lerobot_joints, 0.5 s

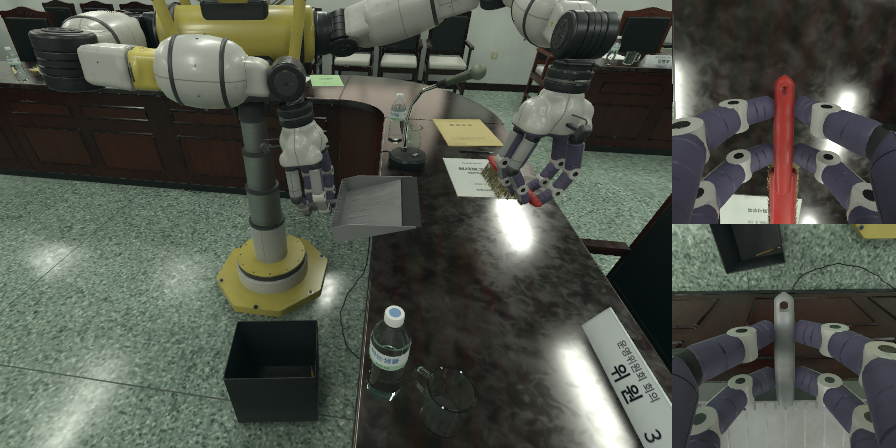R joints 93 -2 -95 86 -88 75 102, 594 223 831, 2 18 -98, -97 24 2, 16, tips 30 -20 234, 29 21 234, -29 22 234, -29 -20 234. L joints -48 120 37 81 -67 75 -86, 728 731 924, 6 -3 -100, -10 -100 2, 15, tips 30 20 234, 29 -21 234, -29 -21 234, -29 20 234. Torso joints 558. Camera 1411 183 1359, -80 9 -59, 11 99 1
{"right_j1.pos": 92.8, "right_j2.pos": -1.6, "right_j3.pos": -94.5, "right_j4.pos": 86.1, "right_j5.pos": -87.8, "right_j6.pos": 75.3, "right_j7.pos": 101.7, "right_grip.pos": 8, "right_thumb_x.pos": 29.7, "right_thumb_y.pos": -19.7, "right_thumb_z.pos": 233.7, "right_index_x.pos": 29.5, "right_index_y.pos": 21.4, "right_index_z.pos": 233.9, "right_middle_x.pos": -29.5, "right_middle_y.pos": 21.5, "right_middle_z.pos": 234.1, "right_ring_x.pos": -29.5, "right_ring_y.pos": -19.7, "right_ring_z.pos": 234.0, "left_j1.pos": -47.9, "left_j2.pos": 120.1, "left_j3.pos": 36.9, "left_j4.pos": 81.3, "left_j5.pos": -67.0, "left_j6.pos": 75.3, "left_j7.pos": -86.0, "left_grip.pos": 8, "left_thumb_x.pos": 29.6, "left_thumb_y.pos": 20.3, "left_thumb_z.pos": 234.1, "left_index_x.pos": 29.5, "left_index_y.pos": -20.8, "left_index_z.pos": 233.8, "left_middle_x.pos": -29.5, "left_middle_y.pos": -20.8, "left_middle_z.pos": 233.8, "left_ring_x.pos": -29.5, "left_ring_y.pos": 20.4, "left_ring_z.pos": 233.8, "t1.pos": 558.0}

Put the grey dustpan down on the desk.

{"right_j1.pos": 89.9, "right_j2.pos": -9.5, "right_j3.pos": -94.4, "right_j4.pos": 77.0, "right_j5.pos": -91.1, "right_j6.pos": 69.8, "right_j7.pos": 100.7, "right_grip.pos": 0, "right_thumb_x.pos": 29.7, "right_thumb_y.pos": -2.6, "right_thumb_z.pos": 226.7, "right_index_x.pos": 29.5, "right_index_y.pos": -6.4, "right_index_z.pos": 222.1, "right_middle_x.pos": -29.5, "right_middle_y.pos": -6.3, "right_middle_z.pos": 222.1, "right_ring_x.pos": -29.5, "right_ring_y.pos": 6.2, "right_ring_z.pos": 222.1, "left_j1.pos": -55.5, "left_j2.pos": 122.6, "left_j3.pos": 35.2, "left_j4.pos": 73.6, "left_j5.pos": -64.3, "left_j6.pos": 68.9, "left_j7.pos": -100.5, "left_grip.pos": 0, "left_thumb_x.pos": 29.5, "left_thumb_y.pos": 2.1, "left_thumb_z.pos": 227.0, "left_index_x.pos": 29.5, "left_index_y.pos": 6.0, "left_index_z.pos": 221.9, "left_middle_x.pos": -29.5, "left_middle_y.pos": 5.9, "left_middle_z.pos": 222.0, "left_ring_x.pos": -29.5, "left_ring_y.pos": -6.0, "left_ring_z.pos": 221.9, "t1.pos": 557.7}
